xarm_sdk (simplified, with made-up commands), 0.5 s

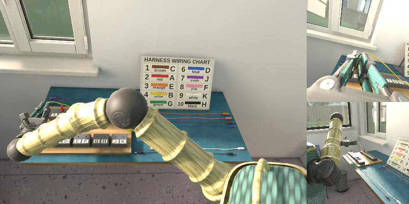R 947 -77 178, 58 -81 -8, -82 -57 -6, 11. Base. Camera 204 245 931, 37 -62 -69, -81 -58 10
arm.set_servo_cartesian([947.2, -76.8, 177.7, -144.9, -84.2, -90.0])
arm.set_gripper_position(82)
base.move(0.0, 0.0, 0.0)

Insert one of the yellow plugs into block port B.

arm.set_servo_cartesian([912.4, -13.7, 130.6, -221.5, -89.7, -9.0])
arm.set_gripper_position(0)
base.move(0.1, 0.0, 0.0)
